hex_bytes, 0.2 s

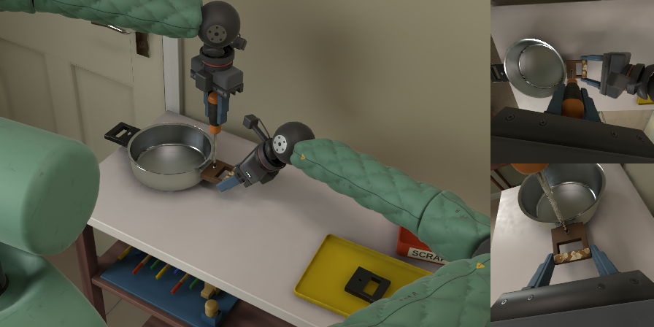R 8 925 1109, -59 73 34, 50 0 87, 66. L -30 771 1130, 0 100 0, 70 0 -72, 28. Base. Camera 972, 3 62 78, 100 -4 0

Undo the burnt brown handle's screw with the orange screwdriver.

7FF7FE7FB8008008007CA80781580281580441FFFF800800800
